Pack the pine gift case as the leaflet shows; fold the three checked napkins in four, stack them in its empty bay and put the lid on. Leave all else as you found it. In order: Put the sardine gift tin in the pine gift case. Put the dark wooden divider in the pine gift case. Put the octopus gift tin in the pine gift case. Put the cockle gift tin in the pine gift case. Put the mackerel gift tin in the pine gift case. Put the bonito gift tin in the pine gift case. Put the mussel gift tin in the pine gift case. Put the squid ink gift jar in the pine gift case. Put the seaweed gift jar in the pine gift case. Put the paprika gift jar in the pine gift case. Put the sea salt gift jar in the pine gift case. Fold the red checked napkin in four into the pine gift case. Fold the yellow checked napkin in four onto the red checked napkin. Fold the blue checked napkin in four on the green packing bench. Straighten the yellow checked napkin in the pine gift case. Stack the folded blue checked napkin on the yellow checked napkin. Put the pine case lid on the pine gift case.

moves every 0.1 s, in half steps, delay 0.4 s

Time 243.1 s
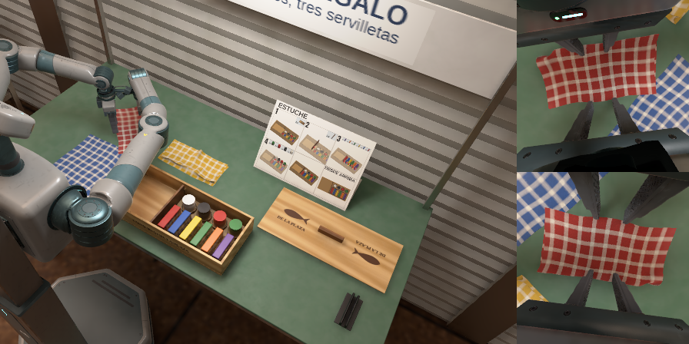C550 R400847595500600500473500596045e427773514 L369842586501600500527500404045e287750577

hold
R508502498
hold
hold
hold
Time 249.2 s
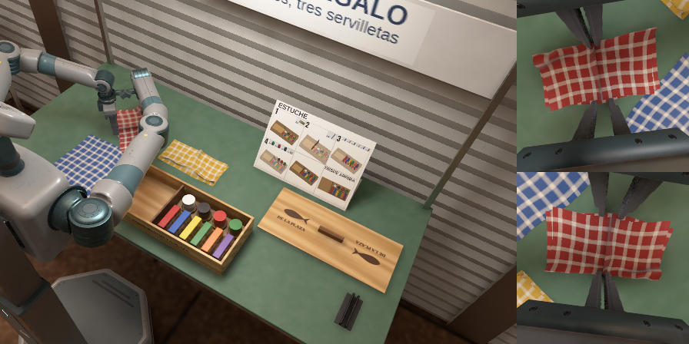C550 R402847596500600500473500596007e427773514 L369847586501600500527500404028e288752577

L494498497
L495500499
L498502497
L501506497
L501508497
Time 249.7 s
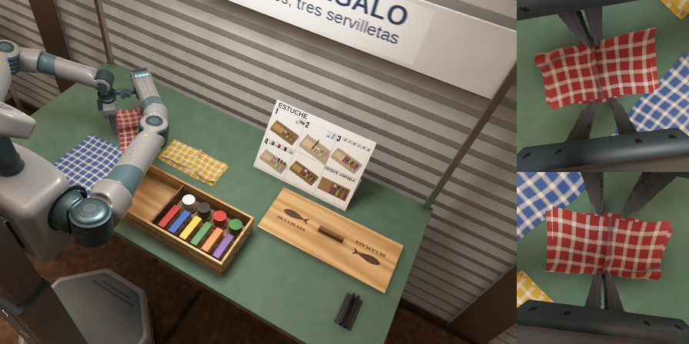C550 R402847596500600500473500596007e427773514 L368846586500600500527500404039e288752577

L501508497
L499506498
L501504497
hold
hold
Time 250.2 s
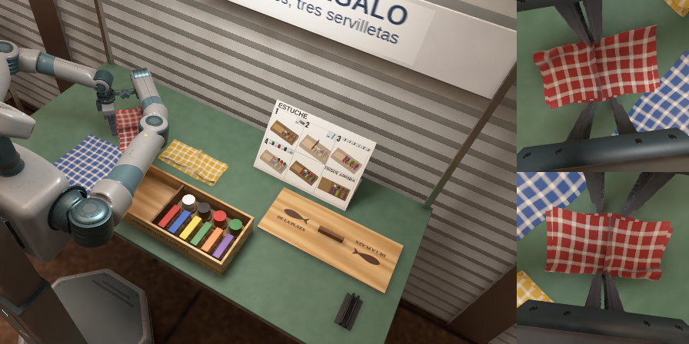C550 R402847596500600500473500596007e427773514 L367847586500600500527500404039e287752577

L501504497500500500494
hold
hold
hold
L501504497500500500495
hold
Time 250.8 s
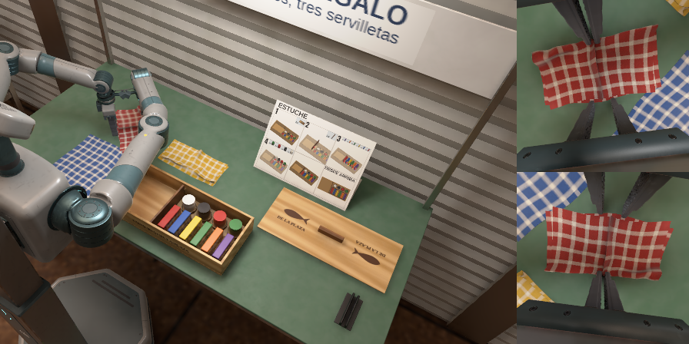C550 R402847596500600500473500596007e427773514 L367847586501600500527500404034e287753577

hold
hold
L501504497499500503495
hold
hold
L501504497500500500500
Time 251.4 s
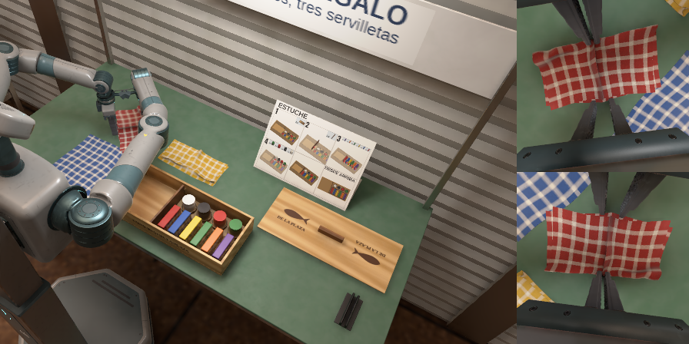C550 R402847596500600500473500596007e427773514 L367847586501600500527500404030e287753577

hold
L499504498500500500495
hold
hold
hold
L501504497500500500494
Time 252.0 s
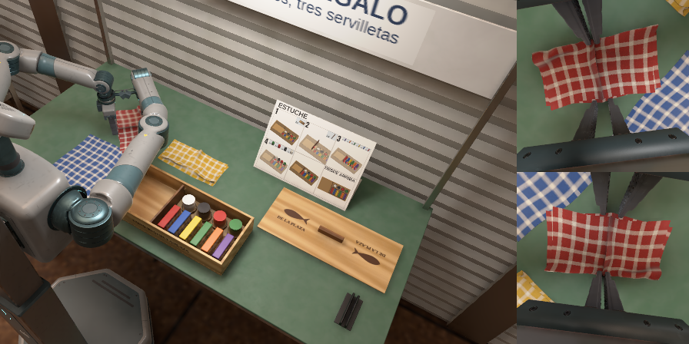C550 R402847596500600500473500596007e427773514 L368847586500600500527500404025e287753577

hold
hold
hold
L501504497500500500495
hold
hold
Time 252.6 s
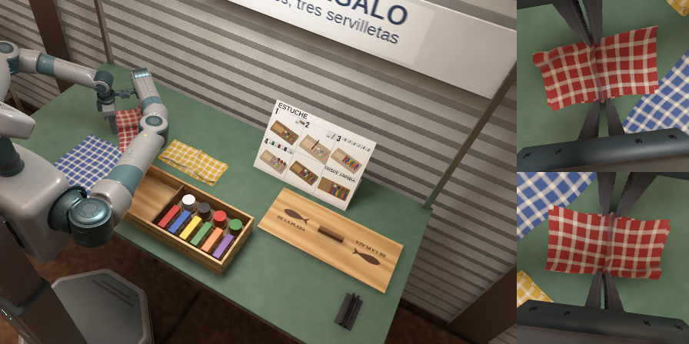C550 R402847596500600500473500596007e427773514 L368847586501600500527500404015e287753577

hold
L499504498498500501497
hold
L499504498499500503497
L500504496501500502500
hold
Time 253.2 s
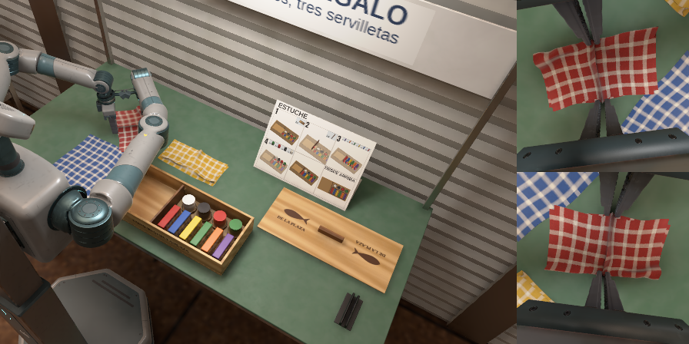C550 R402847596500600500473500596007e427773514 L368847586501600500527500404011e287753577

hold
hold
hold
R500498496e494494501 L501498497
R500492496 L501492497
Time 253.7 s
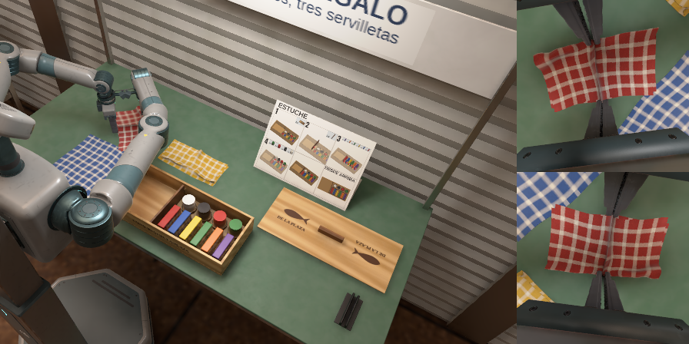C550 R402847596500600500473500596007e427773514 L368847586500600501527500404002e287753577

R500486496 L501484497
R500478496 L501478497
R498476497501500502504 L501474497
R497478495500500500504 L501474497
R500474496 L501472497
R499472494 L500472496
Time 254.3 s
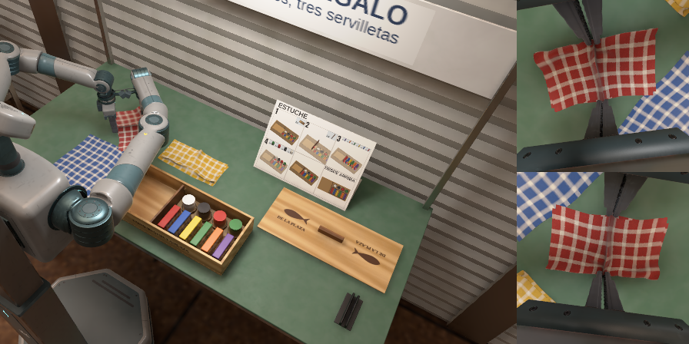C550 R402847596500600500473500596006e427771514 L368847586500600500527500404002e287752577

R500470493 L500470496
R500468493 L500470496
R500464493 L500464496e499482498
R499458494 L500458496e496476498
R496454493 L499452494e501474497
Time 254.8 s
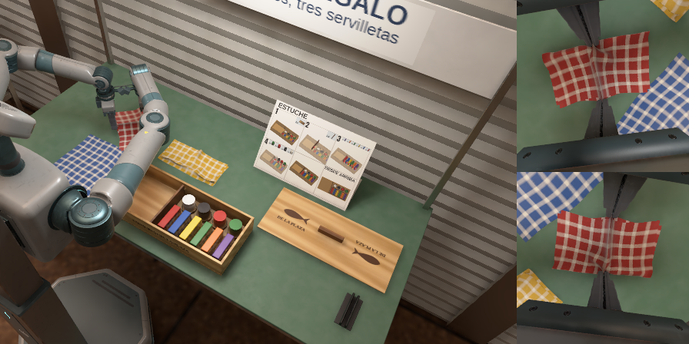C550 R402842596500600500473500596002e428769514 L368842586500600500527500404002e286750576

R498450492 L499452494e501476497
R498450492 L498452492
R499450494 L499450494
R499450494 L499450494
R500450493 L499450494
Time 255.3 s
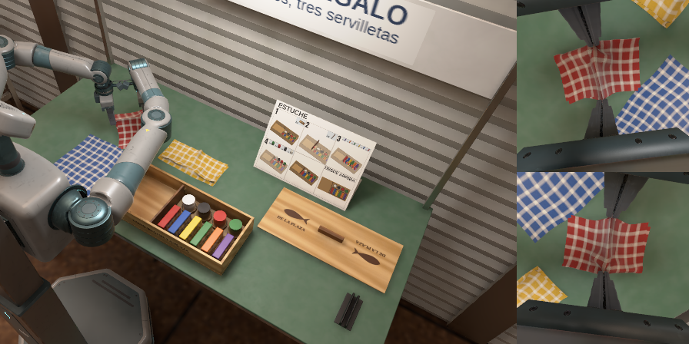C550 R402835595501600500473500596002e430765514 L368834586500600500527500404002e285745576

R499450491 L499450494
R499452491 L499450494
R499450491 L499450494
R498450492 L499450494
R498452492 L499454494
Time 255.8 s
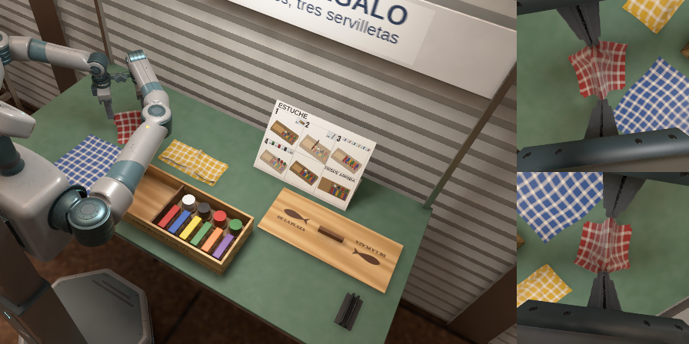C550 R401825595501600500473500596002e431760514 L367825585500600500527500404002e284741575

R499456494e491472501 L499456494e501478495
R499464494 L500464496e502480496
R500472496 L500472496
R500482496
hold
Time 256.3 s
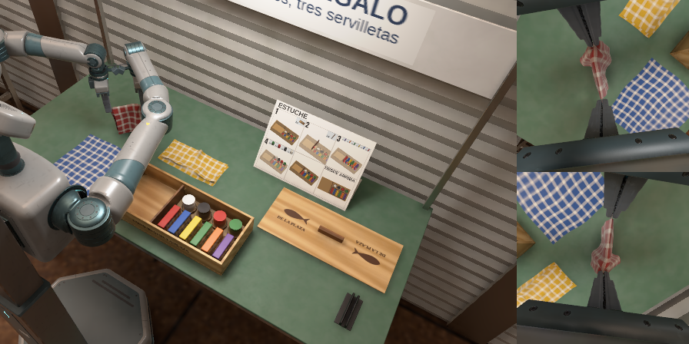C550 R401815594501600500473500596002e432754514 L367815584500600500527500404002e283736574

L501496497
hold
hold
hold
hold
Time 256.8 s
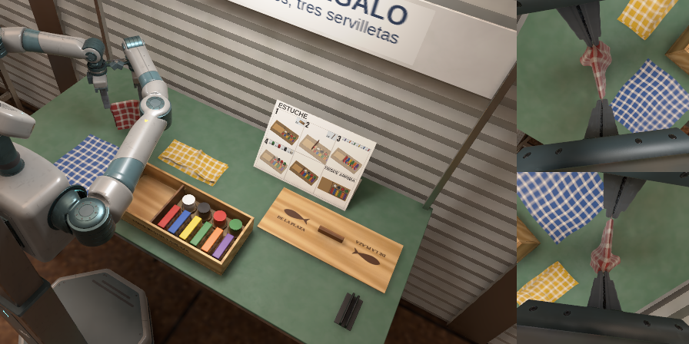C550 R401810594501600500473500596002e431750514 L366810584500600500527500404002e282733573

R503498494
hold
hold
hold
hold
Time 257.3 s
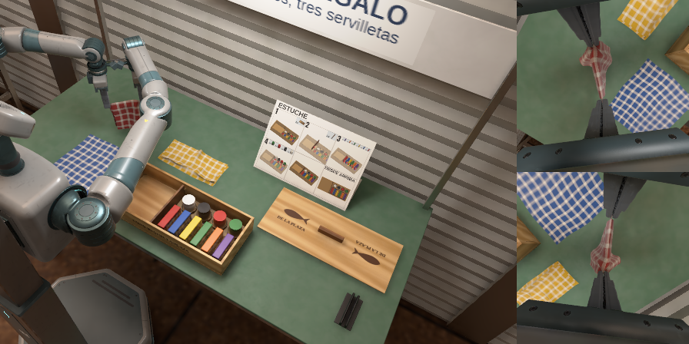C550 R401810594501600500473500596002e431750514 L367810584500600500527500404002e282733573

hold
hold
hold
hold
hold
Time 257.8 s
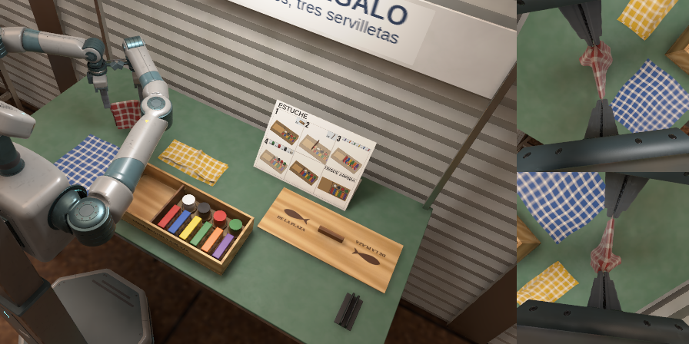C550 R401810593500600500473500596002e432750514 L367810584500600500527500404002e282733573

hold
hold
hold
hold
hold
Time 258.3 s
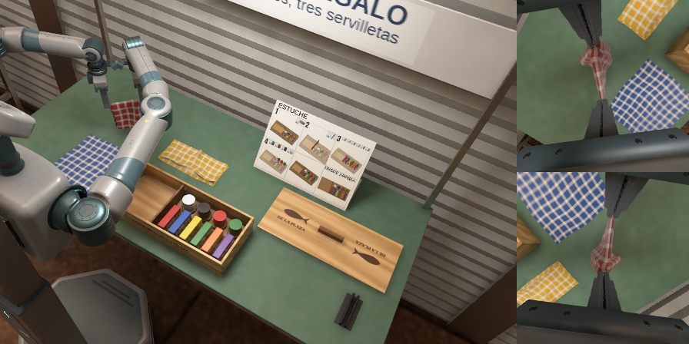C550 R401810593501600500473500596002e432750514 L367810584500600500527500404002e282733573

R502494492 L503496494
R503490485500502500500 L503492489500502500500
R506486475500504500500 L505486481497504499500
R510480466498506501500 L508480474497506499500
R513474455496508500500 L510474466497508499500
R515468447496510500500 L513468460497510499500
R517464439495512499500 L515462454496512500500
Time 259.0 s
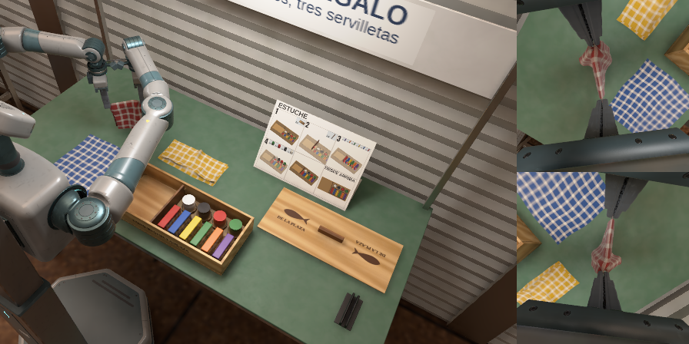C550 R401810593501600500473500596002e433750514 L367810584500600500526500404002e283733573

R520460432495514499500 L515458451495514499500
R520456428493514500500 L517456446493514500500
R521456425493514500500e551478472 L518456443493514500500
R520458423493514500500e551460468 L518458440493514500500
R521462421491516501500e551458465 L518462440493516500500e523478496
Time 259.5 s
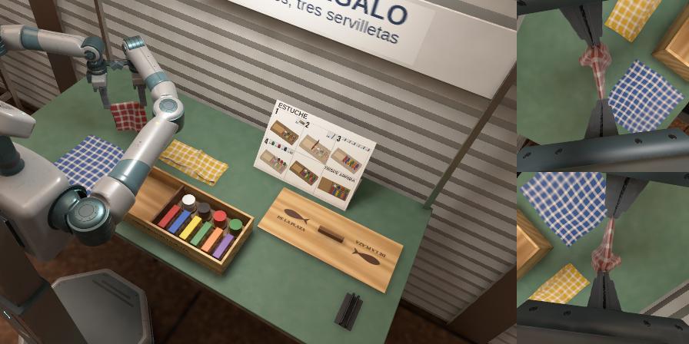C550 R404804583501600498480502598002e442749510 L369804577501600498520498402002e284731573

R521468418491516501500e550456463 L519468438493516500500
R520472416491516501500e549460462 L518474436493516500500
R519478414491516501500e550464459 L518480436493516500500
R519482414491516501500e550476459 L517482434493516500500
R518486413491516501500e550486459 L519486433491516501500
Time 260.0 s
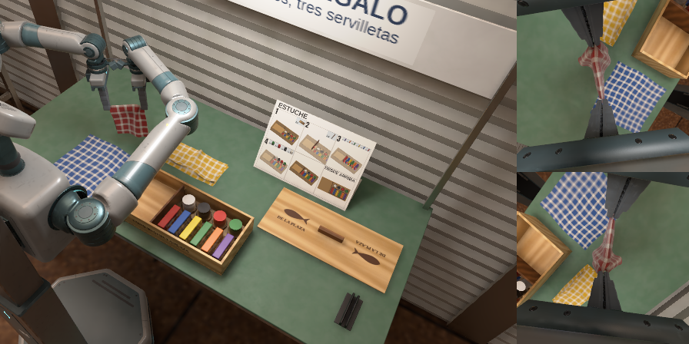C550 R408797570501600495489506599002e454742504 L372797567501600494511494401002e287727572

R518490413489516502500 L518488432491516501500
R517492411489516502500 L518490432491514501500
R515492412489516502500 L518492432491514501500
R515494412491516501500 L518494432491514501500
R515496412491514501500 L518496432491516501500
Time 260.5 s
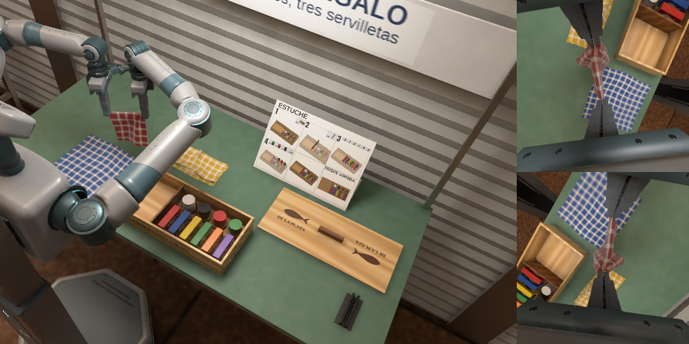C550 R412792552500599489502511599002e465735495 L377792553500599488498488401002e292723571

R515498412492514502500 L518498432491516501500
R514498413490514503500e544500453 L518500432492516502500
R514498413490516503500 L518500432492516502500
R514498413489516502500 L518498432492516502500
R514498413489516502500 L518498432491514501500e548500495
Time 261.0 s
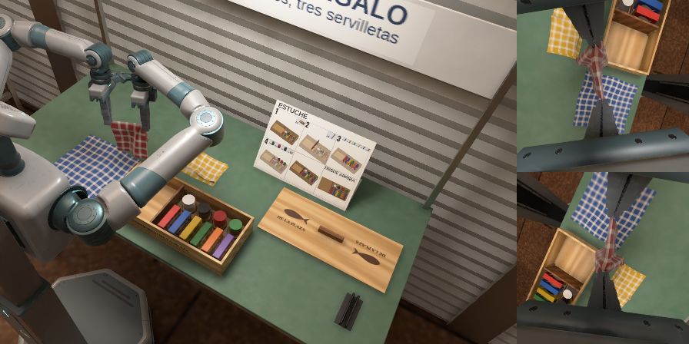C550 R416791536498599484512516598002e475735486 L380791541498599483489483402002e299723571

R514498413489516502500 L518498432491514501500e545498494
R512498414492516502500 L518498432491514501500
R511498412492516502500 L518498432492516502500
R512498414492514502500 L518498432492516502500
R512498414490514503500 L518498432492516502500
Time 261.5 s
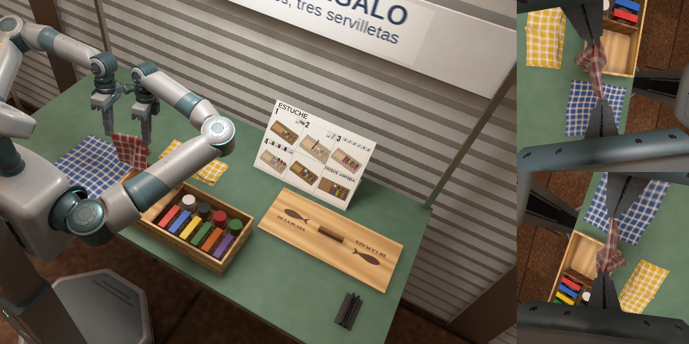C550 R419791519495597478522522595002e485735476 L384791527495597478478477405002e308723571

R512498414490514503500 L518500432490516503500
R511498412490516503500 L518500432490516503500
R509498413490516503500e533502434 L518498432492516502500
R510498415490516503500 L518498432492514502500
R509498420492514502500 L515498435493514504500
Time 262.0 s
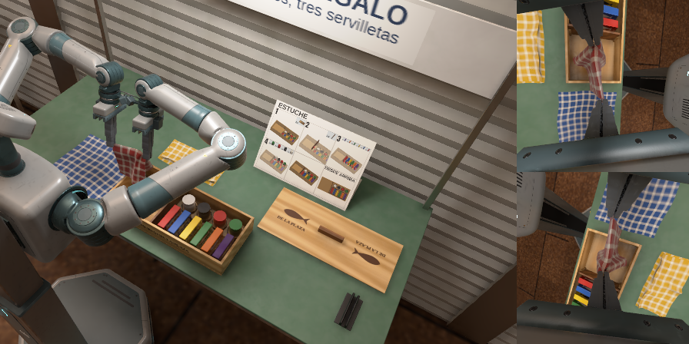C550 R422791499490596473532528590002e493735465 L389791512490596473468471410002e319723569

R508498428493512504500 L515498442493512504500
R506498439495510503500 L513498451495510503500e546504484
R504498451495508503500 L509498460496508500500e536500486
R501498462496508500500 L505500469496508500500
R501498474 L504500479
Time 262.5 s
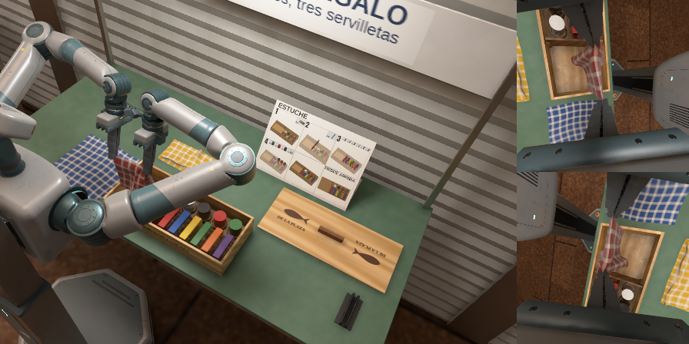C550 R425791482485594470541534585002e500736451 L393791499485594469459465416002e331724566

R498498485
R498498492498502501500 L499498494
hold
hold
R497498499
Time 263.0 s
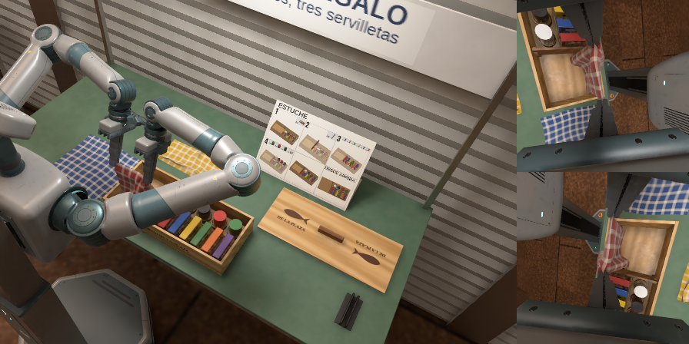C550 R427791474482593468545537581002e503737442 L395791492482593467455462419002e339724564

hold
hold
hold
R494498501 L496500500
R493498504 L494500501
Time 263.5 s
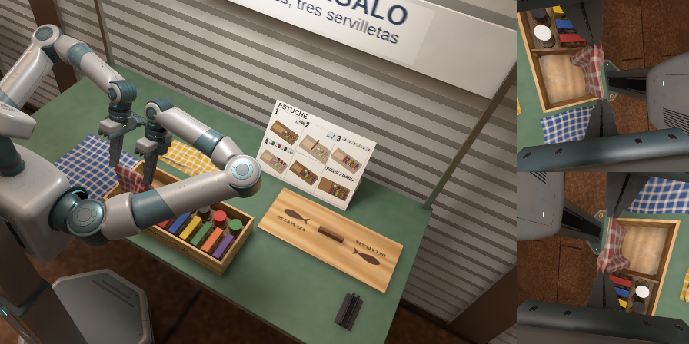C550 R427791473481593468546537581002e504737441 L395791491482593467455462419002e339724564

hold
hold
hold
hold
R493500492 L493498492
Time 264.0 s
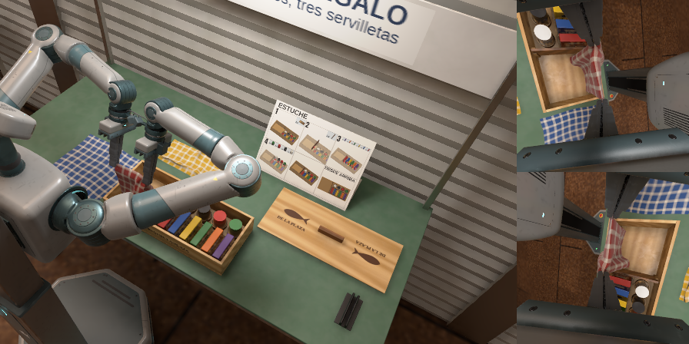C550 R426791474481593467546537581002e503737442 L395791491482593467455462419002e339724564

R490498487498500501500 L490498487498500501500
R483498480495500503500 L483498480495500503500
R478498471491500505500 L478498471491500505500
R470498462490500506500 L470498462490500506500
R464498451488500507500 L464498451488500507500
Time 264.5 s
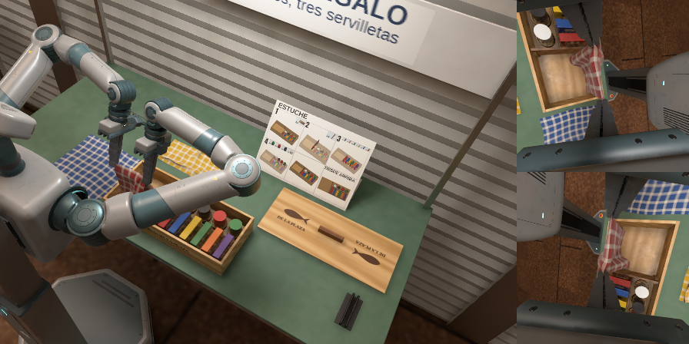C550 R426791474481593468546537581002e503737442 L395791491482593467455462419002e339724564

R458498441484500509500 L458498441484500509500e505518504
R455500436483500510500 L454500434483502510500e506524506
R455506436481500511500 L454506437483500510500e508528505
R458514441483500510500 L458514441483500510500e509536507
R463526450486500508500 L463526450486500508500
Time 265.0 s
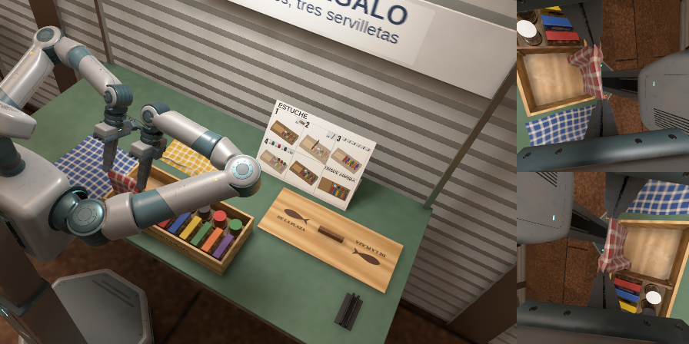C550 R421791466478590462544544578002e503738442 L390791484478590461457456422002e340726564

R470536457488500507500 L470536457487500505500
R477544465491500505500e504532502 L477546465490500503500
R481550472493500504500 L482550473493500504500
R490552487498500501500 L490554487498500501500
R499554503503500498500 L498554501503500498500
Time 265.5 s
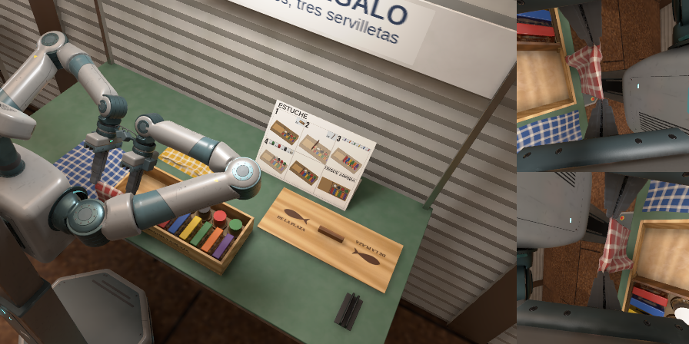C550 R413794454473583452541555573002e504741443 L382794472473583452460445427002e342731565

R507552517509500495500 L506552515507500496500
R511550523510500494500 L511550523510500494500
R517544532512500493500 L517546532512500493500e498506504
R520540537512500493500 L520540537512500493500e497498502
R523534542512500493500 L522534545512500493500
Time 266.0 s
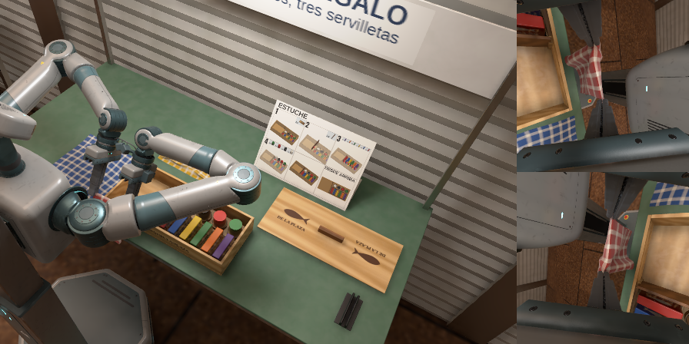C550 R412805451471581450540558571002e504748444 L380805468472582450460442429002e344740566

R525530546511500491500 L523528547512500493500
R526526548511500491500 L524526549512500493500
R526524548512500493500 L526524548512500493500
R525524546512500493500 L526526548512500493500
R525526546512500493500 L525526546512500493500
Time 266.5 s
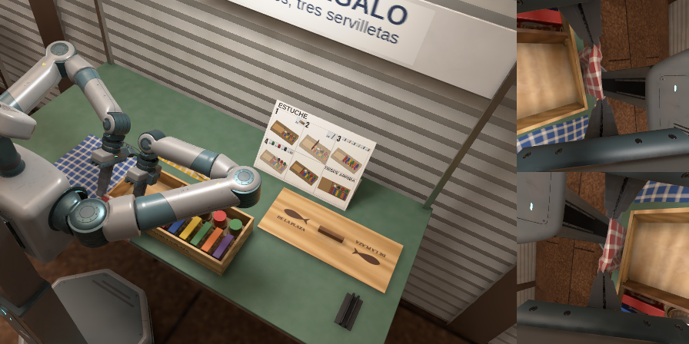C550 R416814458475586456542551575002e505753444 L385814476475586456458449425002e344741566

R523528542512500493500 L522528541510500494500
R521528539512500493500e499504503 L520528537509500492500
R518530534510500494500 L518530534510500494500
R516530530510500494500 L517532532510500494500
R515532529510500494500 L515534529510500494500e505500497
